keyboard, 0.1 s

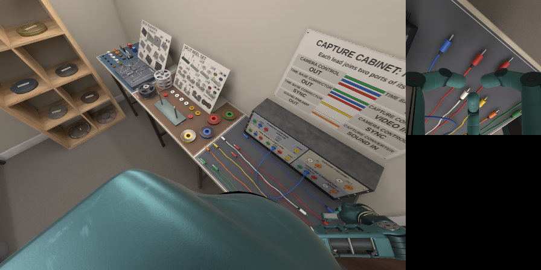R 530 687 33, 0 100 0, -66 0 -76, 25, tips 0 -21 136, 18 10 136, -18 10 136. Base. Camera 1614, 0 84 55, 100 0 0

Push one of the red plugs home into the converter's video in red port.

> a1 f12 z3 thumb 0 -3 0 index 3 1 1 middle -3 1 0
